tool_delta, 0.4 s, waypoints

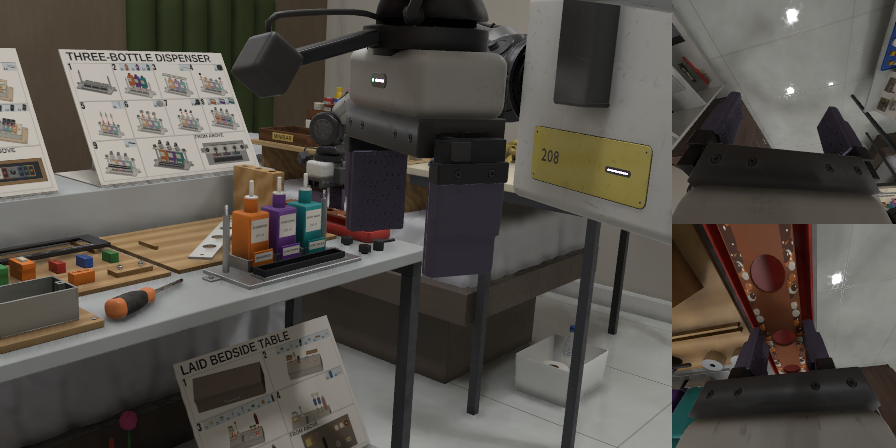R -3 351 1662, 0 100 0, 69 -1 72, 44. L 50 106 444, 0 100 0, -38 0 93, 94. Base. Camera 400, 1 23 97, 100 -4 0

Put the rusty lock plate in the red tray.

R500500510500500499490 L500500501 B500500500
